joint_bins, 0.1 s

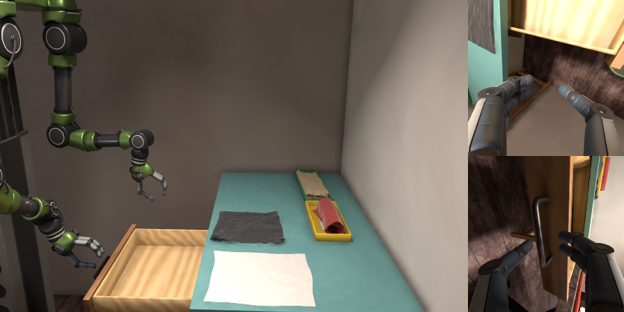R joints -87 -29 85 -24 -58 100, 245 -106 752, 87 0 -50, 50 0 87, 40, tips 0 -29 146, 12 28 147, -12 28 147. L joints -10 -15 110 4 -106 19, 405 176 882, 47 7 -88, -87 -12 -48, 40, tips 0 29 146, 12 -28 146, -12 -28 146. Torso joints 750. Base. Camera 797 -1313 1491, -5 96 -28, 100 5 -1

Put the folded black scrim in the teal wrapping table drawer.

142 123 145 137 120 107 80 128 128 128 128 128 128 128 128 128 127 133 122 129 125 128 82 128 128 128 128 128 128 128 128 128 128 128 128 128
